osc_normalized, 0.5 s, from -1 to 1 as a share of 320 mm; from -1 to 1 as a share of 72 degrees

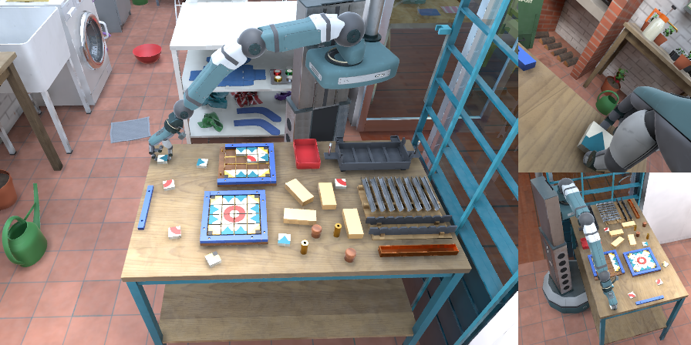R 2 -721 18, 8 -2 -100, -21 -98 0, 23, tips 15 19 125, 15 71 126, 6 44 74. Base. Camera 1234 -684 1067, -69 21 -70, 29 96 0

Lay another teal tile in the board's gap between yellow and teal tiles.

[-0.004, 0.002, -0.001, -0.093, -0.212, -0.280, 0.85, 0.003, 0.022, -0.006, 0.003, -0.014, -0.005, -0.001, 0.000, -0.015, 0.000, 0.000, 0.000]
